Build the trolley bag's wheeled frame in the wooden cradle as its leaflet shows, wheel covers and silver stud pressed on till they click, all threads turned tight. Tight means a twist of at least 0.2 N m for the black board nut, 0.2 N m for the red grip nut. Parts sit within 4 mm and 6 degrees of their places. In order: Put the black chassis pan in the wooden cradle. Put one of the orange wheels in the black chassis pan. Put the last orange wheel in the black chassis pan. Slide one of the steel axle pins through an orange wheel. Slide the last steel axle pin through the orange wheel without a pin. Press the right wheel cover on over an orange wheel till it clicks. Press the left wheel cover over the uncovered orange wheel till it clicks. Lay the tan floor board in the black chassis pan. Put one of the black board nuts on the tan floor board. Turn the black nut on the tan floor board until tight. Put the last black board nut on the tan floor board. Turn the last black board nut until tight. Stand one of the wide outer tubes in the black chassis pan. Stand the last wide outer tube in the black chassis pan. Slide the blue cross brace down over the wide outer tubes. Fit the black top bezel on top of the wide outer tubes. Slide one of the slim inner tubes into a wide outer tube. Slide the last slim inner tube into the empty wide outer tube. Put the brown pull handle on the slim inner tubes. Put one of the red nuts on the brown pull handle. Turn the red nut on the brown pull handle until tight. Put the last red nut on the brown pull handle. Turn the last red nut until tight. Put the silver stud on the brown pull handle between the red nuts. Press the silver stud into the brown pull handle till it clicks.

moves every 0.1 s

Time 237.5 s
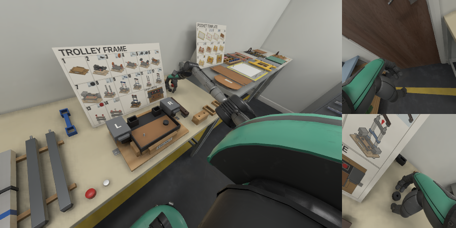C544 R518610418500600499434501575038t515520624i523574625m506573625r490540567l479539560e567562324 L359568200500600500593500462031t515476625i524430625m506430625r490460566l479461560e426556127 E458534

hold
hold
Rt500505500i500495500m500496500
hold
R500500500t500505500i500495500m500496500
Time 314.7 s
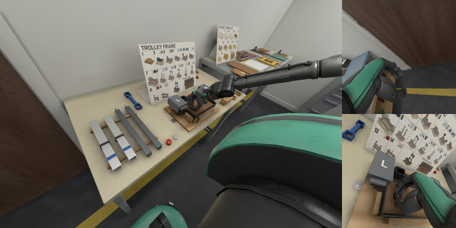C544 R547595364500600500461500592017t511532623i525562625m505565625r490543556l478542551e601496289 L359568200500600500593500462031t515476625i524430625m506430625r490460566l479461560e426557127 E458534

Rt500499500i500502500m500502500
Rt501499500i500502500
Rt501497500i500503500m500503500
Rt502494501i499505500r500498503l500499501
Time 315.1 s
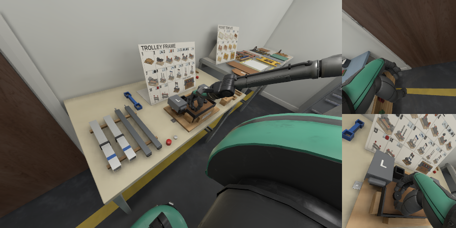C544 R547595364501600500462500592022t511530623i525566625m505568625r490543556l478542551e601496289 L359568200500600500593500462031t515476625i524430625m506430625r490460566l479461560e426557127 E458534

Rt503494501i499505500m501502500r500498506l501498505
Ri499503500r500499505l500499504
Ri499500500r500500503l501498504
R500500499500496500500t501499500r500500502l501498503
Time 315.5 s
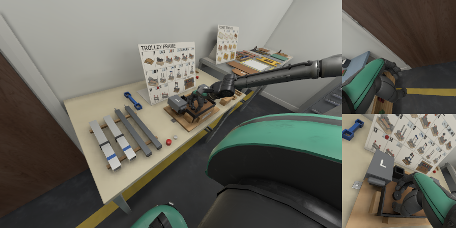C544 R547595364501600500462500592031t514524624i524570625m506570625r490541561l478540555e601496289 L359568200500600500593500462031t515476625i524430625m506430625r490460566l479461560e426557127 E458534

R500500499500490500500r500500502l501499503
R501500500500487500500r500500502e483483505
R501499501500486500500r500500502e494494502
R501499501501485500500r500500502l500500501
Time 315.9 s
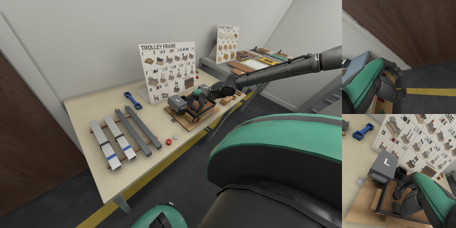C544 R548595364501600500448501585031t514524624i524570625m506570625r490541564l479539558e597492290 L359568200500600500593500462031t515476625i524430625m506430625r490460566l479461560e426557127 E458534

R500499501500485500500
R500500500500484500500r500500502
R500500500500478500500l500501501
R500500500500470500500
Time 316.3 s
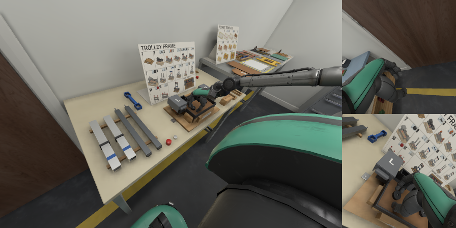C544 R547595364501600500430500571031t514524624i524570625m506570625r490541566l479539559e607506287 L359568200500600500593500462031t515476625i524430625m506430625r490460566l479461560e426557127 E458534

R499500500500466500500
R499500500500475500500
hold
hold
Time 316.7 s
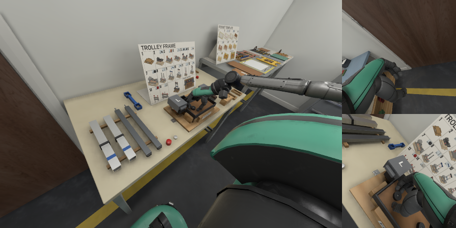C544 R547595364500600500410500544031t514524624i523570625m506570625r490541566l479539560e611518288 L359568200500600500593500462031t515476625i524430625m506430625r490460566l479461560e426557127 E458534

R500499499500500500500
hold
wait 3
R501499500
hold
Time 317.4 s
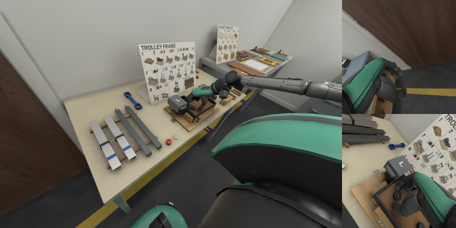C544 R547595364500600500410500544031t514524624i523570625m506570625r490541566l479539560e611517288 L359568200500600500593500462031t515476625i524430625m506430625r490460566l479461560e426557127 E458534

R501500500
R501500500
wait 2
Rt501504500i500496500m500495500
Rt501510500i500491500m500490500
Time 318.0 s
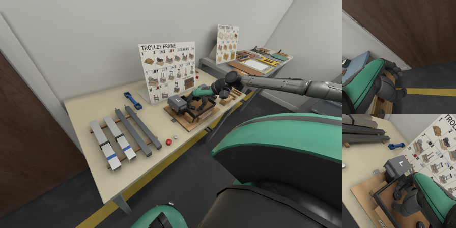C544 R547595364500600500410500544027t515526624i524568625m506567625r490541566l479539560e611517288 L359568200500600500593500462031t515476625i524430625m506430625r490460566l479461560e426557127 E458534

Rt501507499i500498500m500497499r500500499l500500499
Rt502518494i499493497m500493496r500500497l500500497
Rt503529487i498487495m499487493
Rt504532485i498484494m499484492r500500497l501501497
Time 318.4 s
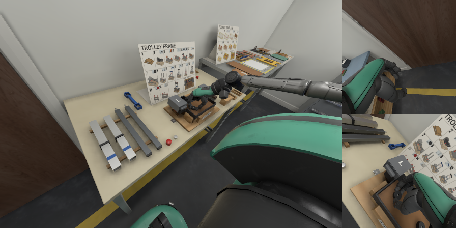C544 R547595364500600500410500544017t515533623i524565624m506565624r490541564l478539557e611517288 L359568200500600500593500462031t515476625i524430625m506430625r490460566l479461560e426557127 E458534

Rt504532485i497481494m499482492r500500497
Rt505532485i497480493m500482492l501501498
R499499500500503500500r499500497l500500498
R499499501500508500500t506533484l500500498
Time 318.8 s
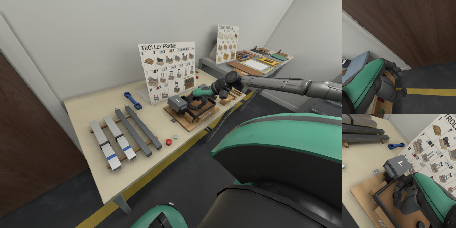C544 R547595364500600500411500546016t514533623i524564625m506563624r490541560l479540554e611517288 L359568200500600500593500462031t515476625i524430625m506430625r490460566l479461560e426557127 E458534

R499499501500513500500m500483493r500500497l500500498
R499499500501515500500
R500499500501515500500t507532485i497483494r500501498l500501498
R501500500500515500500
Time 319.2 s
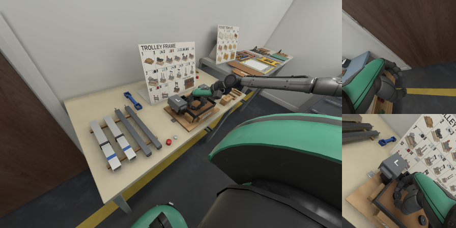C544 R547595364500600500422500562016t511533623i524563624m507565625r490541558l478541552e610512287 L359568200500600500593500462031t515476625i524430625m506430625r490460566l479461560e426557127 E458534

R501500500500515500500t509530486i497485494m498483492r500501498
R501499501500515500500t510529487i498486495r500501499
R501499501500515500500e482469505
R502499502500516499500i498487496m499483493r499501499
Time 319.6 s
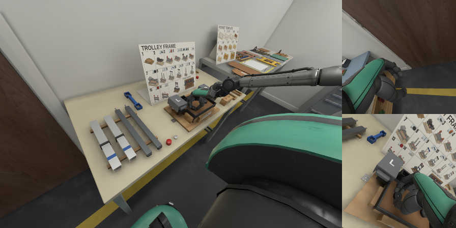C544 R547595364500600500436500577016t513533623i524561624m506565625r490542557l478541551e606503288 L359568200500600500593500462031t515476625i524430625m506430625r490460566l479461560e426557127 E458534

R503500502500516499500t508528488i497489496e471463508
R502500501500516500500e476473506
R502500501500515500500t508527488m500484493
R503500501500515500500
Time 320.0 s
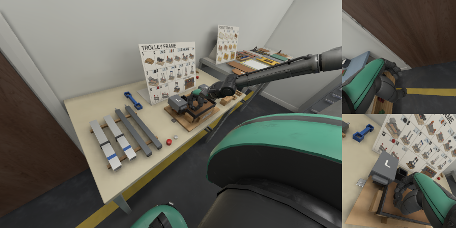C544 R546595364500600500453500588016t514533623i523561624m507565625r490542556l478542551e597492290 L359568200500600500593500462031t515476625i524430625m506430625r490460566l479461560e426557127 E458534

R504500502500514500500t508527489i499491497
Rm498483492
hold
hold
Rt508522491i498493497m499486494
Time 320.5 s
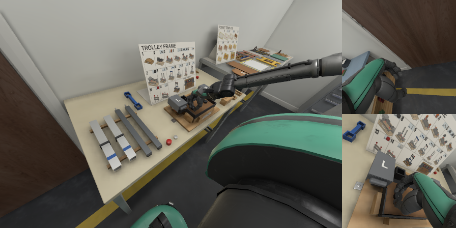C544 R546595364500600500461500592016t513533623i524561624m506566625r490542556l478542551e600495289 L359568200500600500593500462031t515476625i524430625m506430625r490460566l479461560e426557127 E458534

Rt503509497i499497499m500494498
Rt500499500i500501500m501500500
Rt500499500i500501500m500501500
R503499501t500499500i500502500m500502500
Rt500499500i500502500m500502500
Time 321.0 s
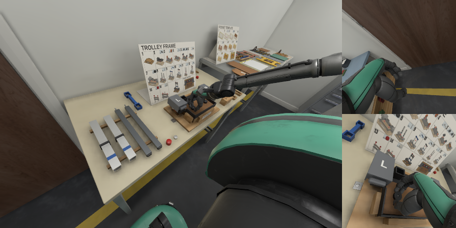C544 R547595364500600500461500592020t513530623i525564624m506568625r490542556l478542551e600495289 L359568200500600500593500462031t515476625i524430625m506430625r490460566l479461560e426557127 E458534

Rt500495500i500504500m500504500r500500501l500500501
Rt501494501i499505501m500502500r500500503
Ri499506501m500500499r500499503l501498505
Rt502497501m500499500r500498507l500499503
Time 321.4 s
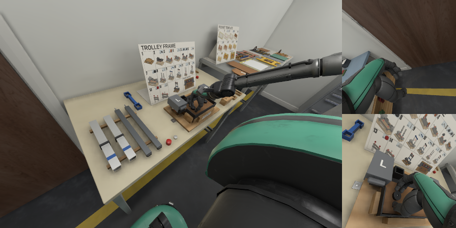C544 R547595364500600500462500592030t514525624i524570625m506571625r490542559l478541553e600495289 L359568200500600500593500462031t515476625i524430625m506430625r490460566l479461560e426557127 E458534

Ri499500500
R500501500500495500500i500499500r500500503l500500502
R500501499499489500500r500500502
R501500500500485499500r500500502e488488504
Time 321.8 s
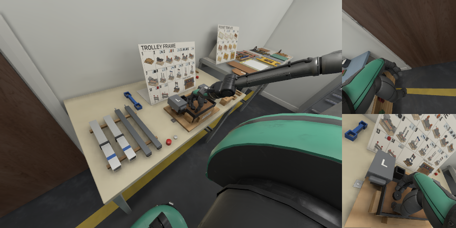C544 R547595364500600500455500590032t515524625i524570625m506570625r490541564l478540557e597492290 L359568200500600500593500462031t515476625i524430625m506430625r490460566l479461560e426557127 E458534

R501499501501485499500l500500502e510510497
R501499501501485500500
R500499500500484501500l501500501
R500500500500482500500
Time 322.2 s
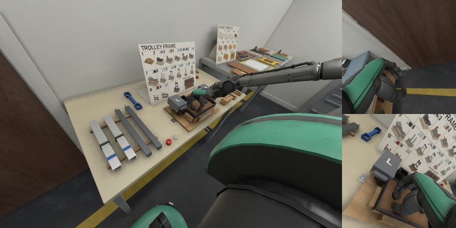C544 R547595364501600500438500578032t515524625i524570625m506570625r490540566l478540558e604500288 L359568200500600500593500462031t515476625i524430625m506430625r490460566l479461560e426557127 E458534

R500500500500475500500l501499501
R500500500500468499500
R499499500500468500500
R499500500500480500500
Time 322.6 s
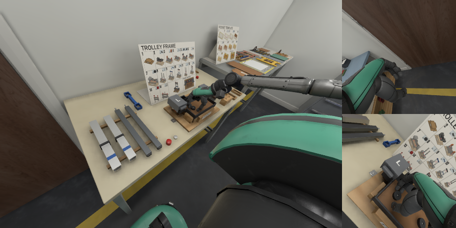C544 R547595364501600500413500549032t515524625i524570625m506570625r490540566l479539559e611516288 L359568200500600500593500462031t515476625i524430625m506430625r490460566l479461560e426557127 E458534

R500500500
hold
hold
Rt500502500i500498500m500498500
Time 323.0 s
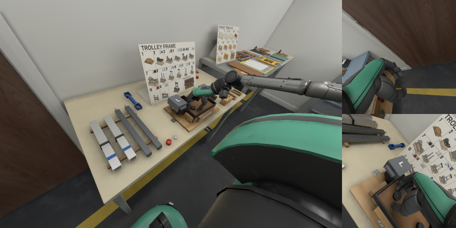C544 R547595364501600500410500544032t515524625i524570625m506570625r490540566l479539559e611518288 L359568200500600500593500462031t515476625i524430625m506430625r490460566l479461560e426557127 E458534

Rt500506500i500495500m500495500
Ri500494500m500495500
Rt500505500i500494500m500495500
Rt500505500i500500499m500499500
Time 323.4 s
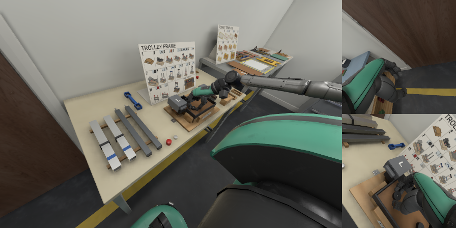C544 R547595364501600500410500544021t515529625i524565626m506566626r490540566l479539559e611518288 L359568200500600500593500462031t515476625i524430625m506430625r490460566l479461560e426557127 E458534

hold
Rt501511497i499492498m500493497r500500499l500500499
Rt502523491i498484496m499486494r500500497l500500498
Rt502523491m499486494l501500497
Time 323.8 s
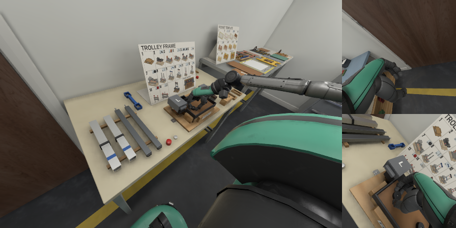C544 R547595364501600500410500544017t515532624i525564625m506564625r490540565l479539558e611518288 L359568200500600500593500462031t515476625i524430625m506430625r490460566l479461560e426557127 E458534

Ri497485496m499486495r500500497
Ri497487496m500488495r500500497l501501498
R500500500500505500500t503522492l501500498
R500500500500511500500t503521492m500489495r500500497l500500498
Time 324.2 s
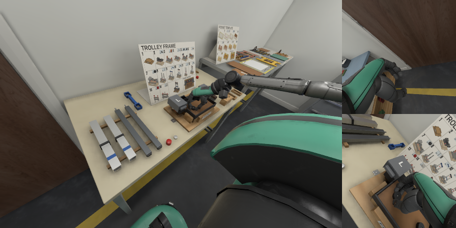C544 R547595364501600500411500545016t515532624i524563625m506563625r490540561l479540555e611517288 L359568200500600500593500462031t515476625i524430625m506430625r490460566l479461560e426557127 E458534

R500500500500514500500t503520493i498488497m500489496l500500498
R501500500500515500500t504521492i498488496r500501497l500500498
R501500500500515500500t505523491i497488496m499488495l500501498
R501501500500515500500t506521492m499488495r500501498
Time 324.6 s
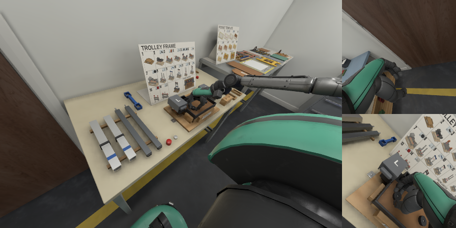C544 R547595364500600500422500562016t512532624i525562626m506564626r490541558l479540553e610512287 L359568200500600500593500462031t515476625i524430625m506430625r490460566l479461560e426557127 E458534

R501500500500515500500
R502500500500516500500t509520493i498489496m500489495r500501499l500501499
R502500501500516500500e480467505
R502500501500516499500t511521493m499488495r500501499l500501499
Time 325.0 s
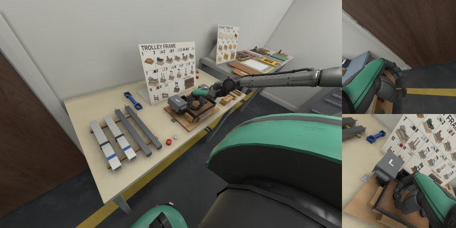C544 R547595364500600500436500577016t510532624i525562625m507564625r490542557l478541551e605502288 L359568200500600500593500462031t515476625i524430625m506430625r490460566l479461560e426557127 E458534

R501500500500515499500e473467509
R500500499500515500500t512522492i497489496r500501499e483481505
R501500499500515500500
R501500500499515500500t515523492m499487495
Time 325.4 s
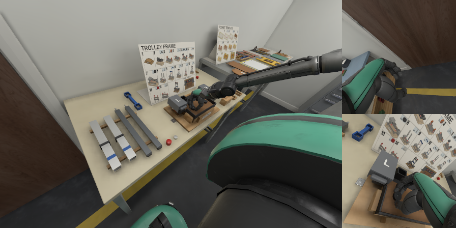C544 R547595364501600501452500588016t509532623i525561625m506565626r490543556l478542551e598493290 L359568200500600500593500462031t515476625i524430625m506430625r490460566l479461560e426557127 E458534

R501500500500512500500
hold
Rt515523491i497488496
Rt509522492
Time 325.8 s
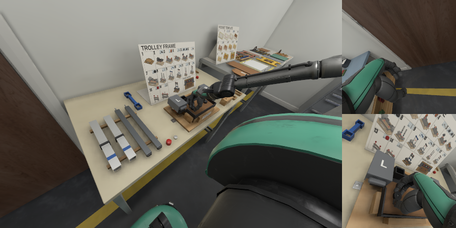C544 R547595364501600501461500592015t516533624i525562625m505564625r490543556l478542551e601496289 L359568200500600500593500462031t515476625i524430625m506430625r490460566l479461560e426557127 E458534

hold
Rt505513496i498493498m501492497
Rt501502500i499499500m500499500
Rt500499500i500501500m500501500
Rt500499500i500502500m499501500
R501500501t500499500i500502500m500501500
Rt500498500i500502500m500502500
